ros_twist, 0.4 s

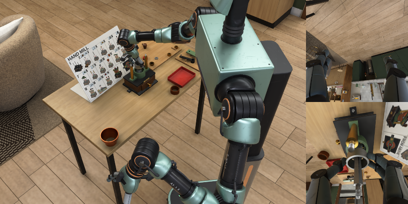R 347 -637 166, -26 -19 -95, 60 -80 -1, 47, tips 0 -32 145, 12 31 146, -12 33 147. L 470 332 411, 44 8 -89, -18 98 0, 126, tips 0 75 145, 12 -74 147, -12 -74 147. Base. Camera 382 828 1382, -5 -68 -73, -99 10 -2

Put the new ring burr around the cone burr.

right_twist: {linear: {x: 0.000, y: 0.002, z: -0.023}, angular: {x: 0.00, y: 0.00, z: 0.00}}
right_gripper: {position: 0.032}
right_thumb: {thumb_x: 0.000, thumb_y: 0.000, thumb_z: 0.000}
right_index: {index_x: 0.000, index_y: 0.000, index_z: 0.000}
right_middle: {middle_x: 0.000, middle_y: 0.000, middle_z: 0.000}
left_twist: {linear: {x: 0.000, y: 0.000, z: 0.000}, angular: {x: 0.00, y: 0.00, z: 0.00}}
left_gripper: {position: 0.126}
left_thumb: {thumb_x: 0.000, thumb_y: 0.000, thumb_z: 0.000}
left_index: {index_x: 0.000, index_y: 0.000, index_z: 0.000}
left_middle: {middle_x: 0.000, middle_y: 0.000, middle_z: 0.000}
cmd_vel: {linear: {x: 0.000, y: 0.000}, angular: {z: 0.000}}
